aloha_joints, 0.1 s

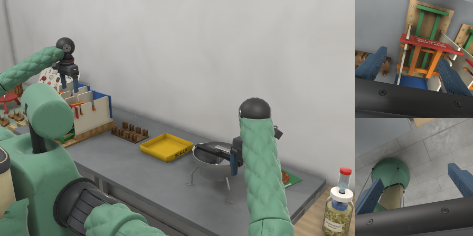R joints 47 96 -11 128 -63 114 -131, 425 -513 1119, 0 0 -100, -14 -99 0, 110. L joints 134 85 -106 106 -78 115 -154, 569 634 1109, -1 0 -100, -5 100 0, 88. Torso joints 497. Base. Camera -448 -1043 1736, 67 63 -39, 68 -73 -1
[2.339, 1.478, -1.852, 1.849, -1.358, 2.016, -2.687, 0.80, 0.820, 1.675, -0.201, 2.231, -1.096, 1.997, -2.287, 1.00, 0.497, 0.000, 0.000, 0.000]

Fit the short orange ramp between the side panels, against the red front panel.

[2.486, 1.485, -1.988, 1.882, -1.332, 2.019, -2.660, 0.80, 0.819, 1.672, -0.196, 2.230, -1.095, 2.000, -2.286, 1.00, 0.496, 0.000, 0.000, 0.000]
